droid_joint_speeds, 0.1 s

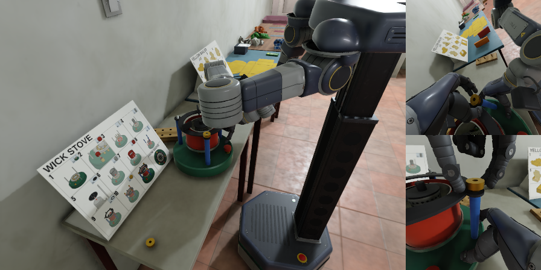R joints 59 22 -134 106 -38 -84 133, 377 -10 71, 44 41 -80, 74 -66 7, 76, tips 16 2 125, 23 92 126, 6 93 125, -10 41 66, -21 39 59. L joints 32 87 -100 107 91 -45 -13, 378 -17 210, 0 1 -100, -10 99 1, 32, tips 15 -23 125, 24 -70 125, 6 -70 125, -10 -41 64, -21 -38 58. Torso joints 633. Base. Camera 264 828 700, 18 -78 -59, -98 -20 -4

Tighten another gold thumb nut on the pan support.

[0.00, 0.01, -0.02, -0.03, -0.01, 0.02, 0.03, 0.25, 0.000, 0.000, 0.000, 0.000, 0.000, 0.000, 0.000, 0.000, 0.000, 0.000, 0.000, 0.000, 0.000, 0.000, 0.000, -0.07, 0.07, -0.15, 0.43, -1.55, -0.10, 2.50, 0.67, 0.000, 0.000, 0.000, 0.000, 0.000, 0.000, 0.000, 0.000, 0.000, -0.002, 0.013, 0.005, 0.000, 0.000, 0.000, 0.011, 0.000, 0.000, 0.00]
